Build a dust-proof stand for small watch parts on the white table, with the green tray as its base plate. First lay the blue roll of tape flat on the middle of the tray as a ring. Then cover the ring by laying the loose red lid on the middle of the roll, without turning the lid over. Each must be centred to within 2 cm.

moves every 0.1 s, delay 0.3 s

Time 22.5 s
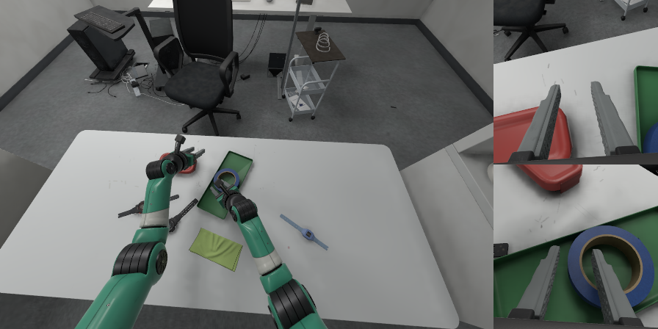C562 R470666314452566558577500564040e527616224 L448654350516567572598500479038e443609245 E505562

R559489537500511501500
R564492538500512500508
R567494536500512500500
R569494533500512499500 L497502498501499500500
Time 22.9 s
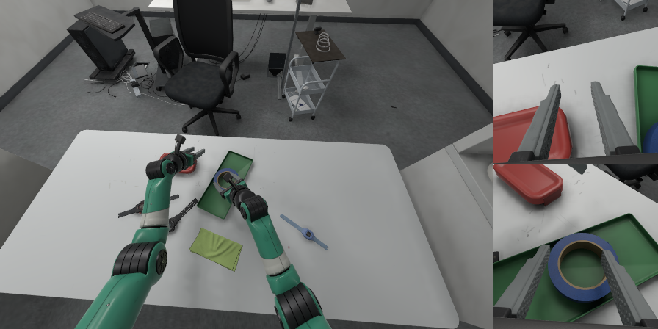C562 R479657318454563562581501559071e531618224 L448654350516567572598500479038e443609245 E505562

R571495530500512500500 L493507494503496500500
R570495527500512500500 L487513488506493499500
R569496525500511500500 L481520482509489499500
R560496521500510499500 L479522480510488498500
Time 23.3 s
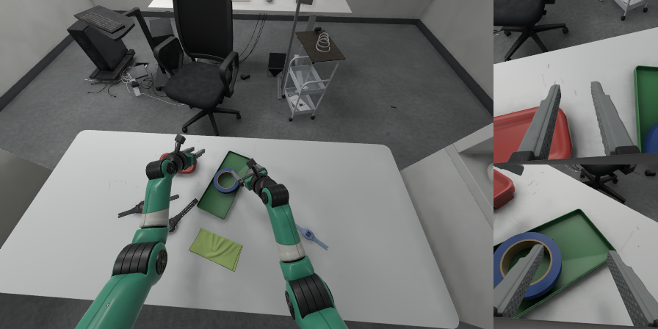C562 R499654330462563567587501549079e537615229 L448654350516567573598500479038e443609245 E505562

R549497517500508499500 L481520482510489499500
R533497511500506499500 L486514487507492499500
L492508492
hold
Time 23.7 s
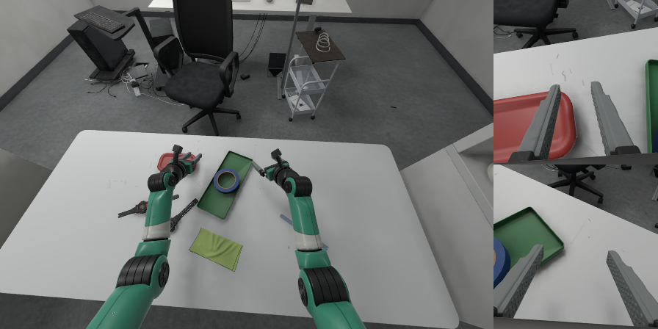C562 R521653339470563571593502538079e544612234 L443659346509561579599500488038e444616237 E505562

R502500501
hold
hold
hold
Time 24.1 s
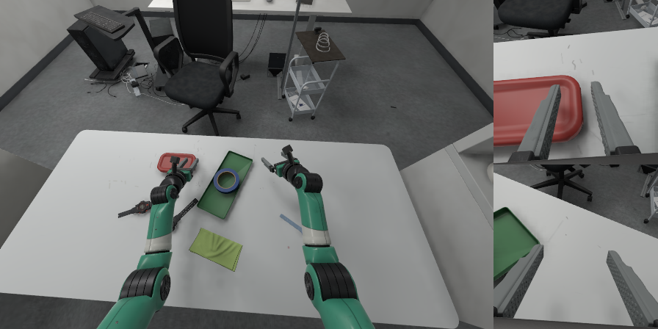C562 R529652341474564573594501533079e547610236 L440663342504556583600500495038e444620231 E505562

L500502500
L500505500
L501507500
L501507500
L501507500
L500507500
